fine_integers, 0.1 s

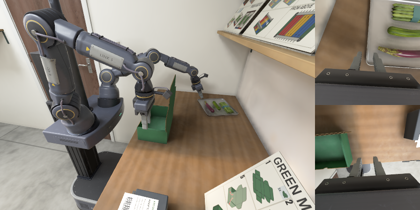R 449 -223 1022, 0 0 -100, -1 -100 0, 30. L 720 421 866, 40 12 -91, 28 -96 0, 30. Base. Camera 593 -679 1381, -18 85 -50, 98 21 0
44943,-22311,102217,-31407,225,-72,3038,71978,42136,86586,-29814,-4272,-6579,3034,0,0,0

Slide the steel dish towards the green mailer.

44949,-22295,102220,-31401,224,-68,3038,72092,42185,84961,-29812,-4280,-6604,3034,4,5,1
